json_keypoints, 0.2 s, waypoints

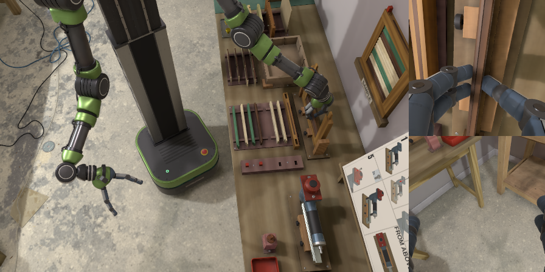R 516 -347 186, 74 37 -56, 41 -91 -6, 126, tips 0 -75 146, 12 74 147, -12 74 147. L 535 539 75, -7 -12 -99, 41 90 -14, 6, tips 0 12 145, 12 -11 147, -12 -11 146. Base. Camera 1074 -216 1395, -46 18 -87, 48 88 -7
{"right": {"points": [426.8, -390.9, 253.9, 486.1, -280.4, 190.4, 545.5, -413.6, 182.3], "thumb": [0.0, -74.8, 145.6], "index": [11.5, 73.6, 146.7], "middle": [-11.5, 73.6, 146.7]}, "left": {"points": [542.7, 553.7, 194.3, 539.8, 550.9, 73.7, 529.3, 527.6, 77.2], "thumb": [0.0, 11.9, 144.8], "index": [11.5, -10.8, 146.8], "middle": [-11.5, -11.3, 146.1]}, "base": [0.0, 0.0, 0.000]}

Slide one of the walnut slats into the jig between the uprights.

{"right": {"points": [426.7, -391.1, 253.8, 486.0, -280.6, 190.5, 545.5, -413.8, 182.3]}, "left": {"points": [543.0, 553.4, 194.2, 538.9, 548.0, 74.0, 530.8, 530.0, 76.7], "thumb": [0.0, 6.9, 142.8], "index": [11.5, -5.8, 144.8], "middle": [-11.5, -7.3, 145.2]}, "base": [0.0, -0.1, 0.000]}
